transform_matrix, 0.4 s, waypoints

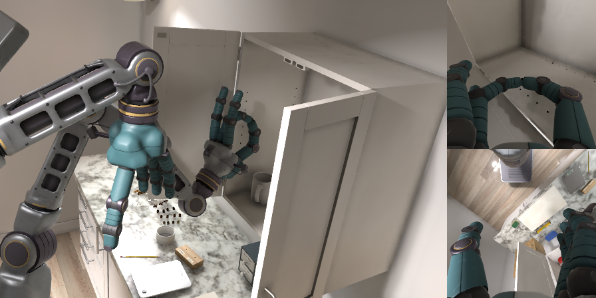R 444 88 716, 0 0 -100, 0 100 0, 202, tips 0 -119 232, 37 116 235, 0 116 235, -37 116 235. L 582 668 765, 32 65 68, 50 49 -71, 0, tips 0 16 208, 37 -132 228, 0 -11 211, -37 -132 229. Camera 822 -702 1311, -21 88 -43, 96 28 10
right matrix: -1.000 -0.001 0.001 0.444 -0.001 1.000 -0.001 0.088 -0.001 -0.001 -1.000 0.716; gripper: 0.202; thumb: 0.000 -0.119 0.232; index: 0.037 0.116 0.235; middle: 0.000 0.116 0.235; ring: -0.037 0.116 0.235
left matrix: 0.802 0.502 0.324 0.582 -0.573 0.494 0.654 0.668 0.168 -0.710 0.684 0.765; gripper: 0.000; thumb: 0.000 0.016 0.208; index: 0.037 -0.132 0.228; middle: 0.000 -0.011 0.211; ring: -0.037 -0.132 0.229

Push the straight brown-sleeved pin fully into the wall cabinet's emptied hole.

right matrix: -1.000 -0.001 -0.001 0.444 -0.001 1.000 -0.001 0.088 0.001 -0.001 -1.000 0.716
left matrix: 0.800 0.511 0.314 0.572 -0.577 0.513 0.635 0.683 0.164 -0.689 0.706 0.775; gripper: 0.001; thumb: 0.000 0.013 0.206; index: 0.037 -0.133 0.228; middle: 0.000 -0.007 0.209; ring: -0.037 -0.134 0.227
